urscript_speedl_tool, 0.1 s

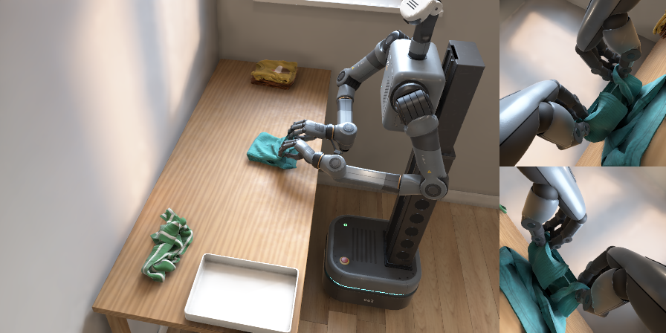R 187 1135 1465, -76 59 28, -64 -75 -15, 0, tips 17 45 120, 25 60 125, 6 60 124, -13 54 121. L 148 1137 1360, -76 59 26, 39 75 -54, 0, tips 17 -46 120, 25 -60 125, 6 -58 124, -13 -53 121. Base. Camera 1208, 1 66 75, 100 -1 0

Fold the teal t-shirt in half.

speedl(in_tool([0.019, -0.038, -0.009, -0.13, -0.05, 0.00]), a=5) # right
rq_move(254) # right
set_thumb([0.000, 0.000, 0.000]) # right
set_index([0.000, 0.000, 0.000]) # right
set_middle([0.000, 0.000, 0.000]) # right
set_ring([0.000, 0.000, 0.000]) # right
speedl(in_tool([0.014, 0.044, -0.006, 0.13, 0.02, -0.02]), a=5) # left
rq_move(255) # left
set_thumb([0.000, 0.000, 0.000]) # left
set_index([0.000, 0.000, 0.000]) # left
set_middle([0.000, 0.000, 0.000]) # left
set_ring([0.000, 0.000, 0.000]) # left
set_base([0.000, 0.000, 0.00])
